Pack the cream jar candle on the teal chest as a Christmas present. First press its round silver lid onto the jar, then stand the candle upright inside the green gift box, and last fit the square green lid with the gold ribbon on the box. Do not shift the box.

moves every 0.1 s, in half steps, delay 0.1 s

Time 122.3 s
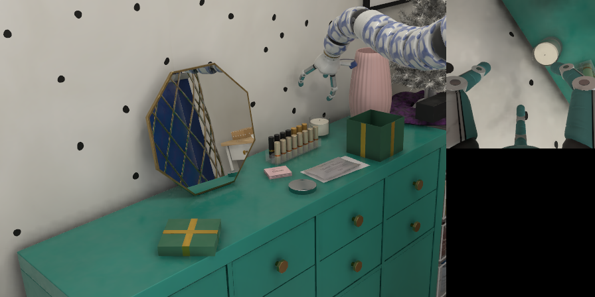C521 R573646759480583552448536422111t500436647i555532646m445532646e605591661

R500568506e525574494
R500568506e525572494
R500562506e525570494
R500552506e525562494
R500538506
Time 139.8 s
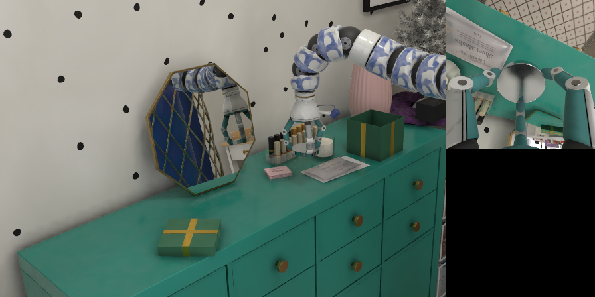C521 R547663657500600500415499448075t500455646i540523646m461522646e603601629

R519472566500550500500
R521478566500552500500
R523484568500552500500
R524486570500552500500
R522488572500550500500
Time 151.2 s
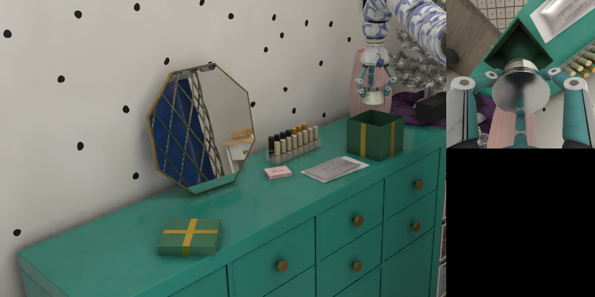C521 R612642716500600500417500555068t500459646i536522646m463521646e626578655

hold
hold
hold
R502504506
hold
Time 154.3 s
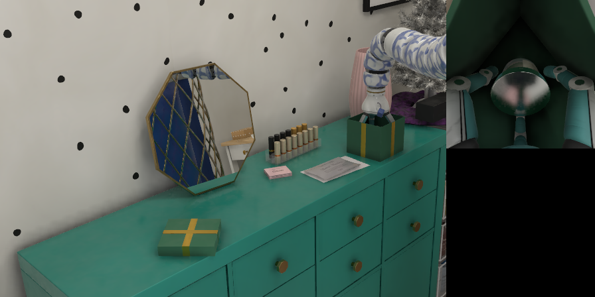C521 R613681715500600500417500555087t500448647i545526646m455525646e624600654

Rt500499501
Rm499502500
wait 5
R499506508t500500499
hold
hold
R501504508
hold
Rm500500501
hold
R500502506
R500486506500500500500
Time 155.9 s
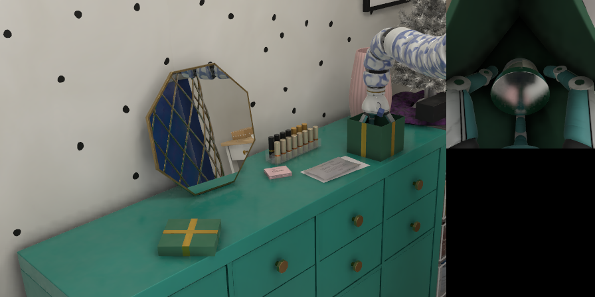C521 R613681715500600500417500555087t500448646i545526646m455526647e624599654

R500462506m500500499
R500428506498500502500
R500398504t500494500i505503500m494503499
R498368506t500479500i516509500m481511499
R490354501t500470500i525514500m473515499
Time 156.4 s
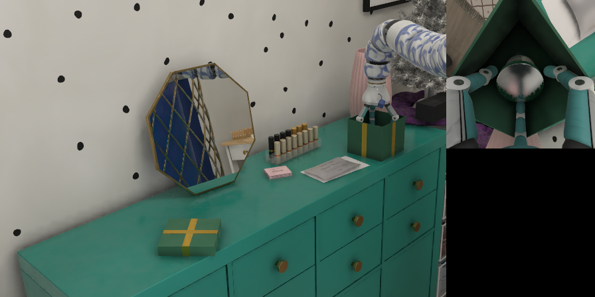C521 R613672715499600499417500555089t500447646i545527646m455526647e627595654

R459374481498504504500t500478500i521512500m476514498
R425408456498508506500m487509499
R391452433497512510500t500496500m497502500
R372482417497514512500t500498500m501499501
R361502408495516514500t500499500m502499501
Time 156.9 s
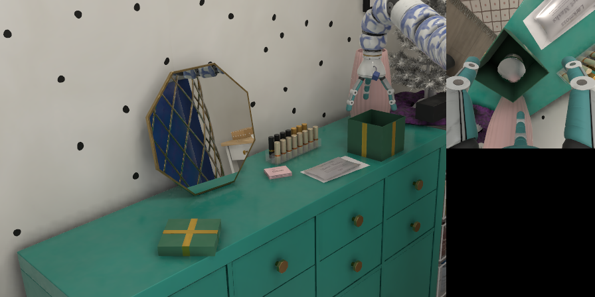C521 R605649710497600500419497558142t500418647i571541646m427542646e629585652

R359514404495516514500t500501500
R359514406495516514500
R365516407495516514500
R369514409495516514500
R369512409495516514500
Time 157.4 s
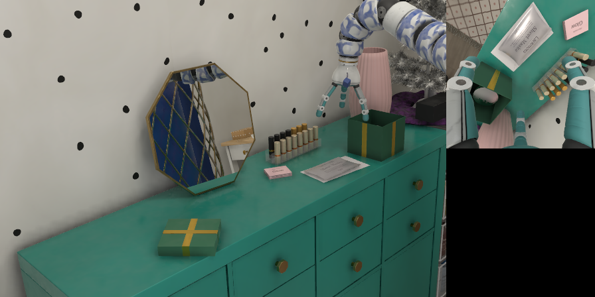C521 R578650692489599499425492566142t500418647i571541647m429541647e626588644

R365512407497516514500
R363514403497516514500
R360514398497516514500
R358514392497516514500
R356514390495518516500
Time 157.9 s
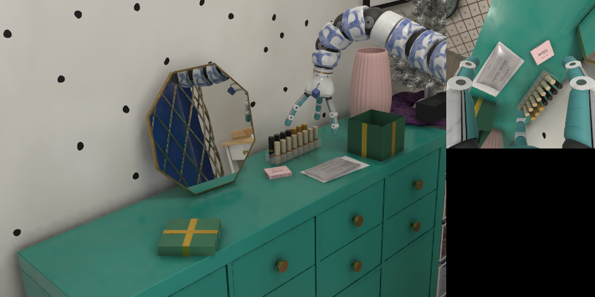C521 R553652673481598499434488574142t500418647i571541647m429541647e617592638

R359512388497518516500
R359512388497518516500
R361512384497516516500
R363514383497516514500
R367514383497518514500e437530437
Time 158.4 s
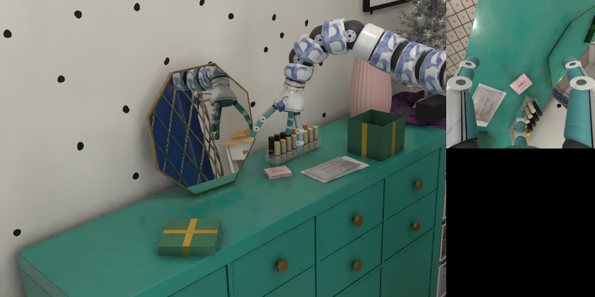C521 R525653650472596500444484581142t500418647i571541647m429541647e603598629

R369514381497518514500
R371512381497518516500
R371512381497516516500
R373512381497516514500
R377514380497514512500
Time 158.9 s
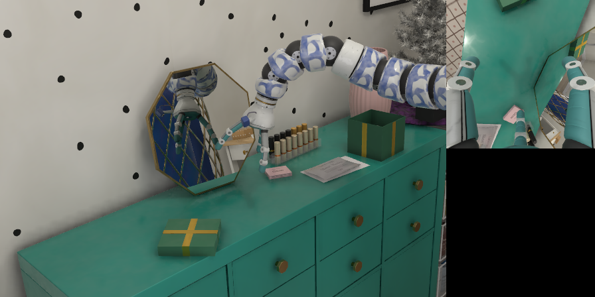C521 R500655627463593502456481588142t500418647i571541647m429541647e587604615

R377514380499512510500
R379512380499510508500
R379512380
R381512380
R385514382
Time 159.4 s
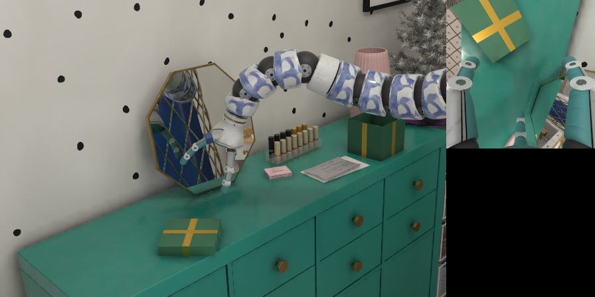C521 R476657604458591504464480591142t500418647i571541647m429541647e568607596

R392520391
R402526402
R426542428
R452552454
R474548478
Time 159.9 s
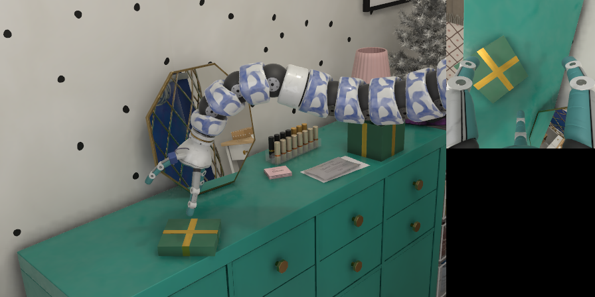C521 R456661583458591504464480591142t500418647i571541647m429541647e550605575

R486534495
R496522502
hold
hold
hold
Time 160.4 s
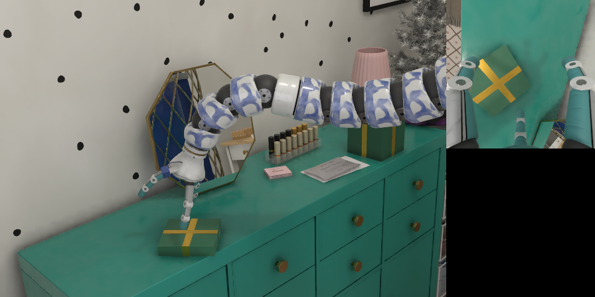C521 R453667579458591504464479591142t500418647i571541647m429541647e547606570

hold
hold
R496504504
R494502504
hold
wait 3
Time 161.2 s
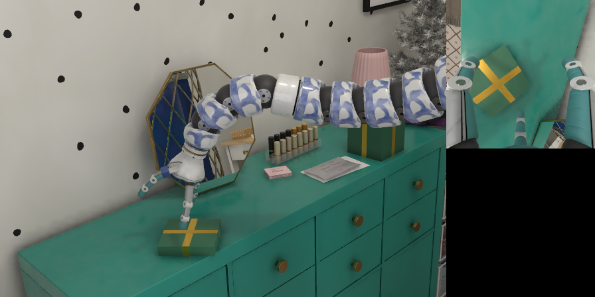C521 R453666579458591504464479591142t500418647i571541647m429541647e547606570

Rt500495498i504502498m496502498
Rt500486492i512507493m488507493
Rt500478485i520511486m480511486
Rt500477483i521512484m480512484
Rt500486487
hold
Rm497502497
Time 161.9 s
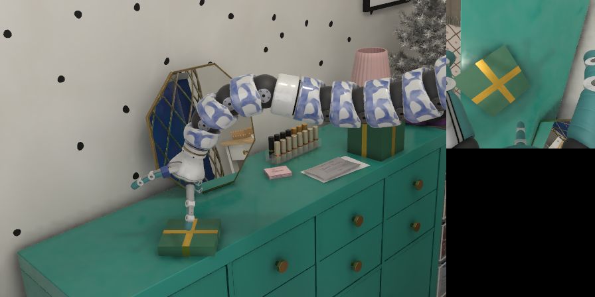C521 R453666579458591504464479591142t500392629i593554631m408554632e547606570

Rt500499499
R496508504t500506505i494497503m505497503
R496526504i490494507m510494507
R496548504
R494576504t500504504m504497503e509518483
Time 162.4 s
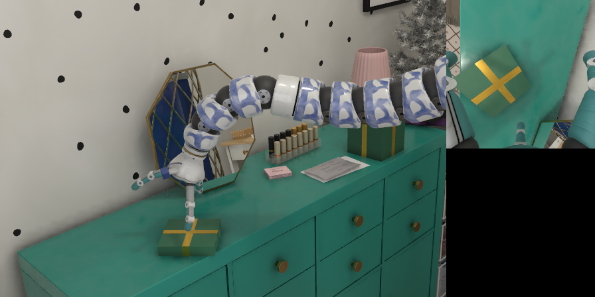C521 R453668580458591504464479591142t500397632i588551634m412551634e547606570

R492594505502500500500t500503503m502499501e506526476
R494594505t500499500i497499502m503498502e504524476
R493578507t500503502i493496505m507496505
R496554506t500502501i500500499m499500500
Ri502501499m498501499
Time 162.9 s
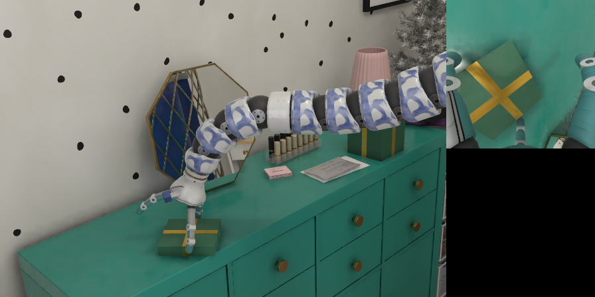C521 R453683580458591505464479591142t500400635i582548638m418548638e544609566

hold
Rt500505504i496498504m506497505
Rt500510508i489493509m511493509
Rt500511508i488493509m512493509
Ri488493507m507496504
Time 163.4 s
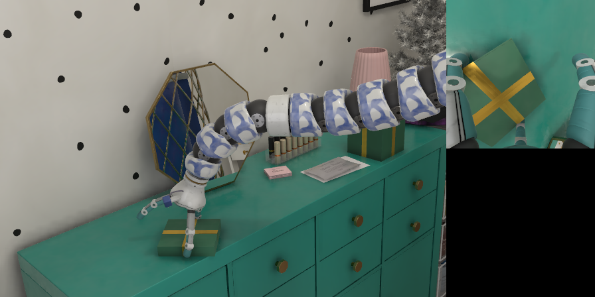C521 R452685580458591505464478591142t500407640i579546642m421546642e544610565

Rt500502500i496498501m506495503
Rt500506502i492496503m512490506
Rt500512504i487493504m518486508
Rt500513505i486492504m517486507
Rt500516507i486492504m518484508
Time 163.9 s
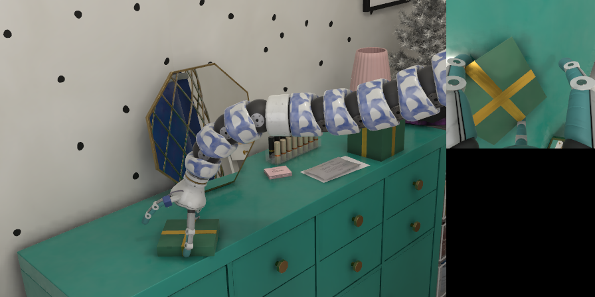C521 R452685580458591505464478591142t500410641i564537648m427546644e544610565

Rm515483507
Rm513482507
Rt501515506i497498501
Rt501515505m512480506
hold
Rt501515505m512479506
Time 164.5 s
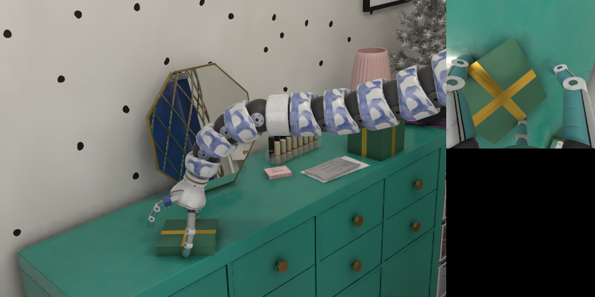C521 R452685580458591504464479591140t500411642i552530652m429546644e543610565

R496504506t501515506
R498486506500500500500t501515506m511479506
R498462506498498502500t502515506
R501426510t502515506
R507396517498500502500t502516506
R520378528500504500500t502516506
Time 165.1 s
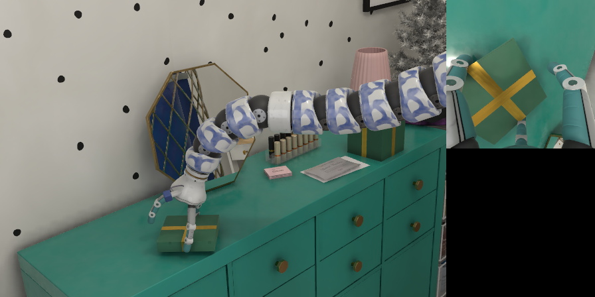C521 R453680580458591504464479591141t500411642i552530652m427545644e545609567

R537376539500508500500t502516506m512479506
R560392557500512498500t502516506m511479506
R578408575500514498500t502516506
R589432586498516500500t502516506
R603456597498516498500t502516506
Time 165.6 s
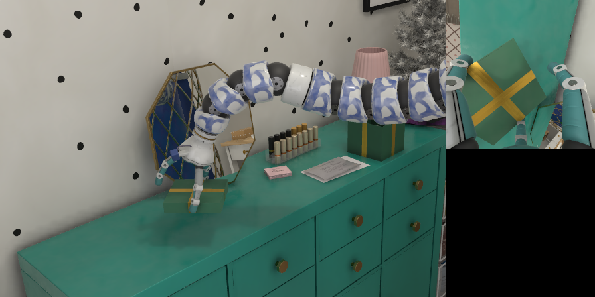C521 R461657588457590507469478593141t500411642i552530652m426544644e554604580

R608478601498516498500t502516506
R610488603498516498500t502516506e610492599
R610494605500518498500t502516506
R612500605498518498500t503516506
R610498605500518500500t503516506
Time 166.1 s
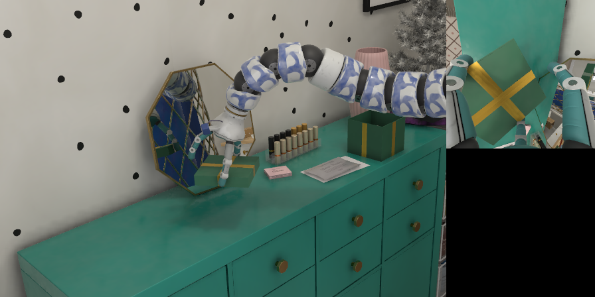C521 R482651607459590511479478595141t500411642i552530652m426544644e573604599

R612500605498518500500t503516506
R612500605498516500500t503516506
R610498607498516498500t503516506
R610498607498516498500t503516506
R610498605500518498500t503516506
